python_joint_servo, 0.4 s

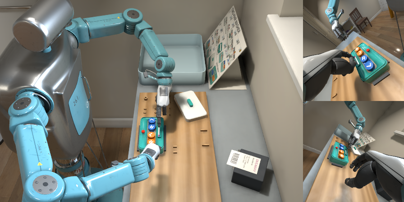R joints 102 69 -118 112 130 -29 -54, 431 -214 130, 0 25 -97, 42 88 22, 33, tips 15 23 125, 24 71 125, 6 71 125. L joints 92 35 -105 95 114 -38 -45, 465 56 100, -1 -7 -100, -4 100 -7, 0, tips 33 -78 95, 28 -110 122, 5 -40 64. Torso joints 307. Base. Camera 513 -891 1067, -7 73 -68, 100 5 -5
right.servo_j([1.786, 1.213, -2.063, 1.950, 2.265, -0.511, -0.946])
right.gripper.move(0.033)
right.move_thumb(0.015, 0.023, 0.125)
right.move_index(0.024, 0.071, 0.125)
right.move_middle(0.006, 0.071, 0.125)
left.servo_j([1.611, 0.617, -1.841, 1.657, 1.987, -0.669, -0.777])
left.gripper.move(0.000)
left.move_thumb(0.033, -0.078, 0.095)
left.move_index(0.028, -0.110, 0.122)
left.move_middle(0.005, -0.040, 0.064)
torso.move(0.307)
base.move(0.000, 0.000, 0.000)

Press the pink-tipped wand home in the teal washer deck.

right.servo_j([1.783, 1.215, -2.061, 1.948, 2.270, -0.513, -0.953])
right.gripper.move(0.034)
right.move_middle(0.006, 0.070, 0.125)
left.servo_j([1.210, 0.669, -1.521, 1.500, 2.267, -0.680, -1.340])
